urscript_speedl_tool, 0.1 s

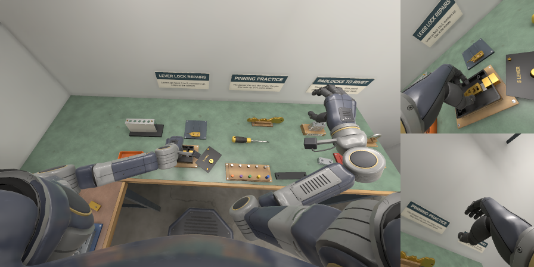R 382 384 357, 8 64 76, 7 -77 64, 50, tips 15 14 124, 21 79 126, 4 79 125, -12 80 122, -28 82 109. L -97 689 328, 0 100 3, -3 3 -100, 18, tips 15 -24 124, 15 -70 126, 6 -43 74, -10 -40 66, -21 -40 59. Base. Head 3 58. Camera 739, 0 85 53, 100 0 0

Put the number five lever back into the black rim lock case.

speedl(in_tool([0.000, 0.000, 0.000, 0.00, 0.00, 0.00]), a=5) # right
rq_move(121) # right
set_thumb([0.000, 0.000, 0.000]) # right
set_index([0.000, 0.000, 0.000]) # right
set_middle([0.000, 0.000, 0.000]) # right
set_ring([0.000, 0.000, 0.000]) # right
set_little([0.000, 0.000, 0.000]) # right
speedl(in_tool([0.003, 0.010, -0.023, -0.01, 0.02, 0.08]), a=5) # left
rq_move(209) # left
set_thumb([0.000, 0.000, 0.000]) # left
set_index([0.000, 0.000, 0.000]) # left
set_middle([0.000, 0.000, 0.000]) # left
set_ring([0.000, 0.000, 0.000]) # left
set_little([0.000, 0.000, 0.000]) # left
set_base([0.000, 0.000, 0.00])
set_head([0.00, 0.00])
